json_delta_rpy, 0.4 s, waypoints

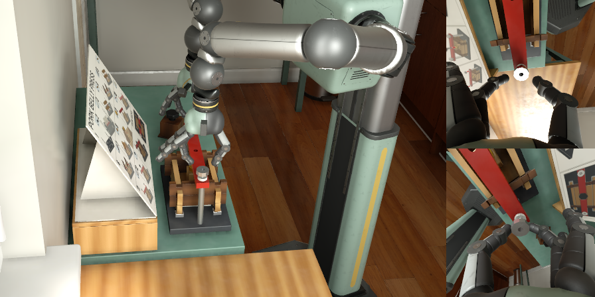R 429 -78 199, 2 -8 -100, 75 -65 7, 27, tips 0 -24 145, 23 77 145, 0 21 147, -23 77 145. L 500 163 218, 0 0 -100, -89 45 0, 41, tips 0 30 145, 23 -101 131, 0 -28 147, -23 -102 129. Base. Camera 1033 1304 1078, -38 -74 -55, -91 42 6

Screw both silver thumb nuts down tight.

{"right": {"position": {"x": -0.6, "y": -2.0, "z": 0.3}, "rotation": {"roll": 0.1, "pitch": 0.0, "yaw": 0.0}, "grip": 0.09, "thumb": {"thumb_x": 0.0, "thumb_y": 12.1, "thumb_z": -4.0}, "index": {"index_x": 0.0, "index_y": 0.1, "index_z": -0.1}, "middle": {"middle_x": 0.0, "middle_y": -16.0, "middle_z": -6.0}, "ring": {"ring_x": 0.0, "ring_y": 0.8, "ring_z": 0.1}}, "left": {"position": {"x": 0.1, "y": -1.8, "z": 0.3}, "rotation": {"roll": 0.1, "pitch": 0.0, "yaw": 0.0}, "thumb": {"thumb_x": 0.0, "thumb_y": -0.7, "thumb_z": -0.2}, "index": {"index_x": 0.0, "index_y": -2.2, "index_z": -1.4}, "middle": {"middle_x": 0.0, "middle_y": -0.4, "middle_z": 0.1}, "ring": {"ring_x": 0.0, "ring_y": -0.3, "ring_z": -0.3}}}
